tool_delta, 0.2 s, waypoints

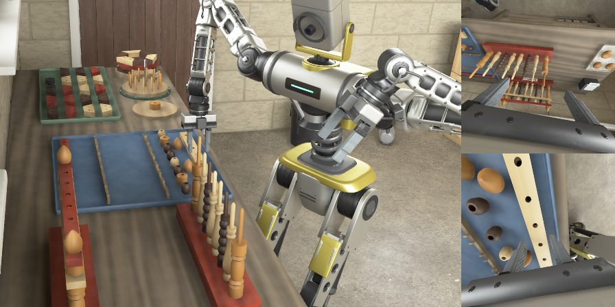R -55 861 1850, 4 99 -13, 96 0 28, 46. L 247 523 1181, -53 85 -6, 11 0 -99, 110. Base. Camera 918, 3 43 90, 100 -6 0

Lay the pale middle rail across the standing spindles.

R502500521 L500500500 B500500500
